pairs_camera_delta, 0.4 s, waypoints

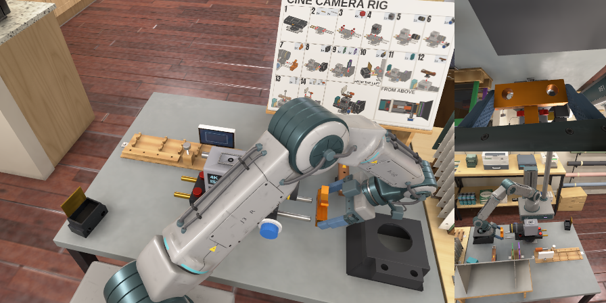R 248 143 837, -69 38 62, -23 70 -68, 96. Base. Camera 795, -2 -71 -71

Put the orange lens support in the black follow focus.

position x=+2 y=+10 z=+14 rotation rx=-0.3 ry=-0.5 rz=+1.7 grip=-10 | base forward=+0 left=+0 turn_left=+0.0
